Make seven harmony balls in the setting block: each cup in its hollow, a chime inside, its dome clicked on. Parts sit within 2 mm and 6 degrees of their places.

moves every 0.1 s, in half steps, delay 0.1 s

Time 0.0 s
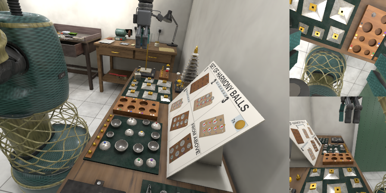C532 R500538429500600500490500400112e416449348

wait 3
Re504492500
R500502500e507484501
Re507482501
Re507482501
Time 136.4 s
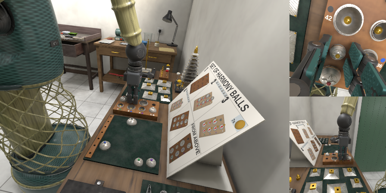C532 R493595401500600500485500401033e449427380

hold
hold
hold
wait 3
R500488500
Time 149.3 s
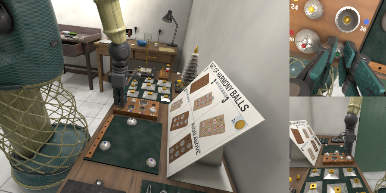C532 R478593390500600500485500401016e443421376

R493464438
R492486413500500500514e477492421
R494502403e483502418
R493508401
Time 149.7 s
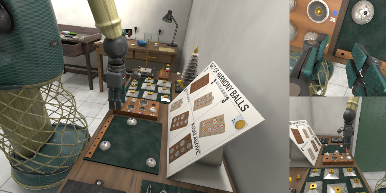C532 R477587374500600500485500401042e436417363

R491508402
R492510404
R492514404
R492516408498502501503
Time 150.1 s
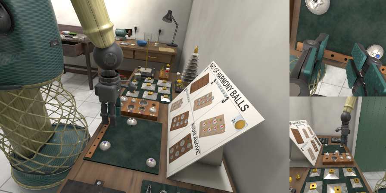C532 R475590353500600501485501401042e432419345

R492516420498502501503
R493514435
R497510458e493512472
R500506475e497508483
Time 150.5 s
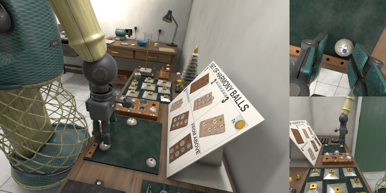C532 R473593336500600501484501401045e429423330

R500502488e503502496
Re504500503
hold
hold
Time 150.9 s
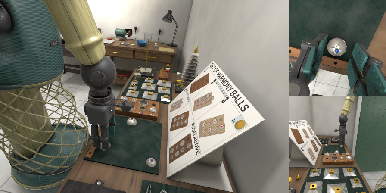C532 R473594334500600500484500401045e429424329

R498512501
R497524504
R499528503
R500526500
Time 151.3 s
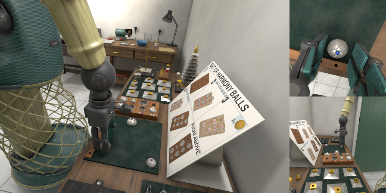C532 R473597335500600500484500401045e431425330

R498520501
R498514501
hold
hold
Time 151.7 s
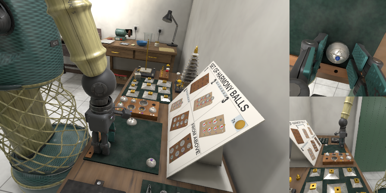C532 R473601334500600500484500401045e436428331

R500500500500500500486
hold
hold
hold
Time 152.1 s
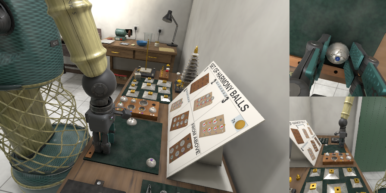C532 R473601334500600500484500401035e436429331

hold
R498498501499500498494
hold
R500500500500500500500
R500500500
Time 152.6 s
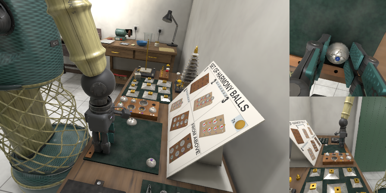C532 R473601334500600500484500401035e436428332

R500498500
R499488503
R501474506
R507458521
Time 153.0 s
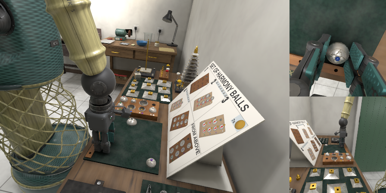C532 R473600335500600500484500401035e435428332

R514450541
R522454563
R527466581e500480546
R530478591
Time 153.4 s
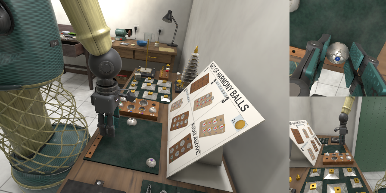C532 R477589348500600499484499401035e431420340

R531486593
R532492594
R534498593
R532504590
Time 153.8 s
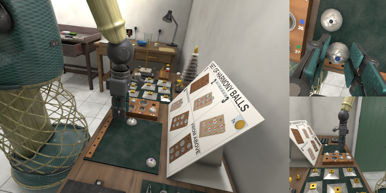C532 R485587368500600499484499401035e437419355

R528508587
R525508578502498499500e526514543
R521508562
R514510541
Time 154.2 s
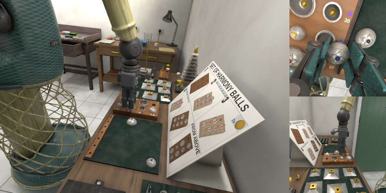C532 R490589383500600499485499401035e441421365

R509508525
R505502513
hold
hold
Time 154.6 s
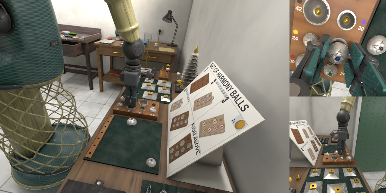C532 R492590388500600500485500401035e444423369

hold
hold
R500514500
R500526500
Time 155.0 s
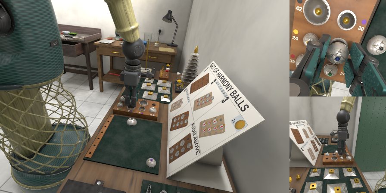C532 R492590388500600500485500401035e444423369

R500526500
R500514500
R500506500
R500504500500500500510
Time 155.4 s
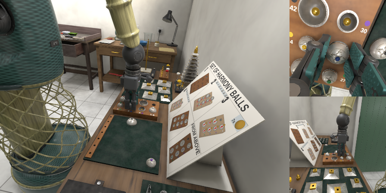C532 R492595388500600500485500401035e448426371

R500504500500500500505
hold
hold
hold
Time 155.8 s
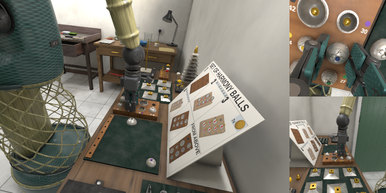C532 R492595388500600500485500401040e448426371

hold
R498480501
R497464502500500500473
R496472500
hold
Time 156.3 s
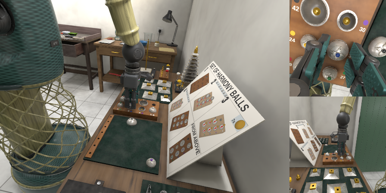C532 R491591388501600500485500401016e444423370

hold
hold
R501506502
R501512502
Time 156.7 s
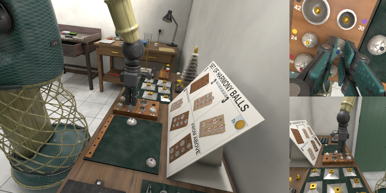C532 R491591388500600500485500401013e445423370

R500512500
hold
hold
hold
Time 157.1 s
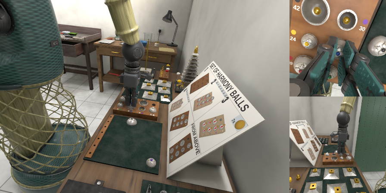C532 R491592388500600500485500401013e446424370

R500510500
R500518500
R498524501
R500528500
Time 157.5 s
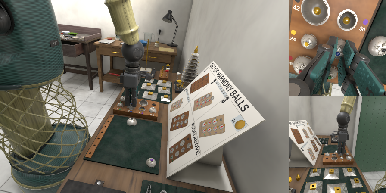C532 R491592388501600500485500401013e446424370

hold
hold
R498514501
R499500498
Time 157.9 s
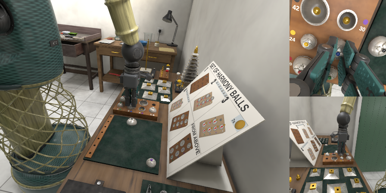C532 R491593388501600500485500401013e446424371

R502482487501492502500
R508468473500482500508
R514472455500474500500
R520486441500468500515e487508416
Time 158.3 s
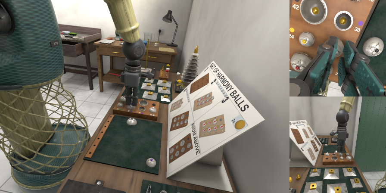C532 R492588384500600500494500400019e442422362

R525496426498464501500
R528500415498462501507
R529504408500462500500
R530508403500464500500
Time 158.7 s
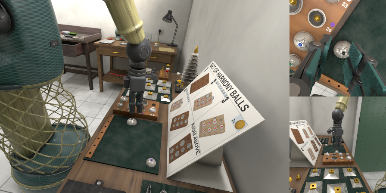C532 R497587370500600500518500402036e440426346

R531510400500464500500
R532510402499464498500e479546402
R530512403499464498500
R531514404498464501500
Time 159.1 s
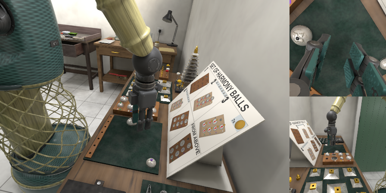C532 R504589348500600501545501411036e436435322

R531514412498464501500
R526514424499464498500
R517512440499468498500
R512508456499474498500
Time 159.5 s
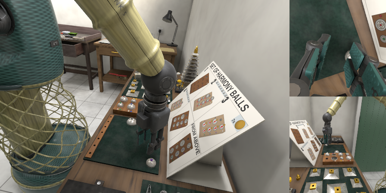C532 R511593328499600501568501427036e432446305

R510506474497484499500
R507504484497492499500e497514486
R504502491e497510490
Re499502498
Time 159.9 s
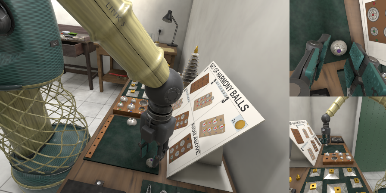C532 R513594321500600500578500437036e430451300

R499500503500500500500
hold
R498500501
R500510500
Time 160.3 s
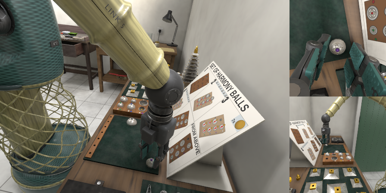C532 R513595320500600500578500437036e430452299

R500520500
R498524501
R498522501
R501518502
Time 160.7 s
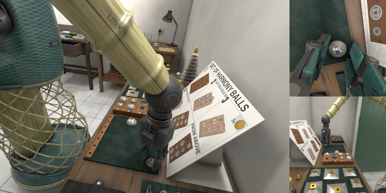C532 R513598320500600500578500437036e432453300

R501514502
hold
hold
R498498501500500500489
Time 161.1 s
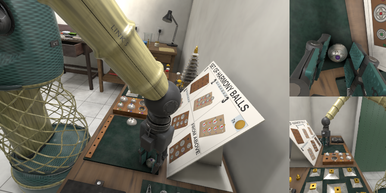C532 R513602320500600500578500437036e434455300

hold
hold
hold
hold
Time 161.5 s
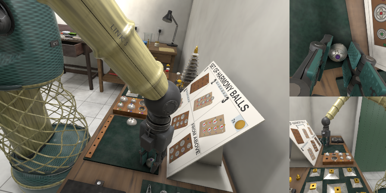C532 R513601320500600500578500437029e434455300

R500500500500500500494
hold
hold
R500486504
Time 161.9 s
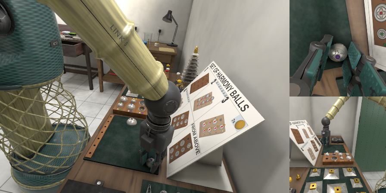C532 R513601320500600500578500437028e434455300

R499470510500498500500
R494452533500490500500
R490446560500480500500
R490452584500476500500e499464526
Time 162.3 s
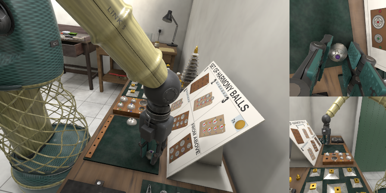C532 R512594325500600500581500442028e431451301

R489466598500478500500e507470533
R485478605500478500500e516474541
R485486607501480502500e524480546
R486492609501480502500e528482551
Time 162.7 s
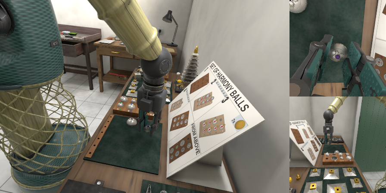C532 R509587349500600500591500458028e434442312

R487498608500480500500e532486553
R486502609500480500500e533490555
R485504605503478501500e533494555
R487508592503478501500e532500549
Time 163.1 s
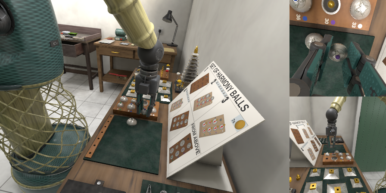C532 R506587370500600499596500471028e440440322

R491510578502480499500e529504539
R492510555500486500500
R494506533500492500500
R496502514
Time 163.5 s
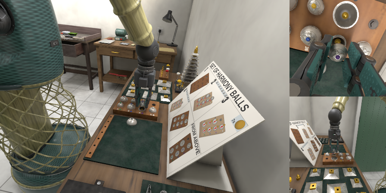C532 R504589385500600499599500484028e446439332

hold
hold
hold
hold
R500518500
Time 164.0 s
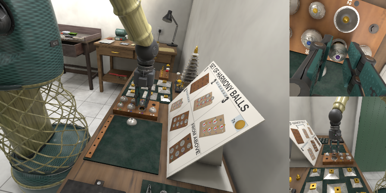C532 R504589386500600500599500484028e447440333

R502534499
R502532499
R500516500
R498506501
